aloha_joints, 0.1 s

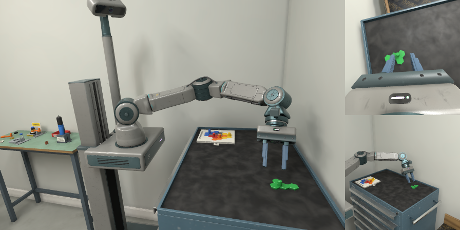R joints -21 77 -82 68 -136 -69 63, 667 -251 64, -12 -57 -81, -98 20 0, 42. Torso joints 585. Base. Camera 514 -874 410, -24 93 -27, 97 23 -7
[-0.371, 1.351, -1.427, 1.183, -2.375, -1.203, 1.098, 0.38, 0.585, 0.000, 0.000, 0.000]

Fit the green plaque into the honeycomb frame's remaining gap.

[-0.282, 1.395, -1.414, 1.064, -2.359, -1.234, 1.165, 0.33, 0.585, 0.000, 0.000, -0.001]
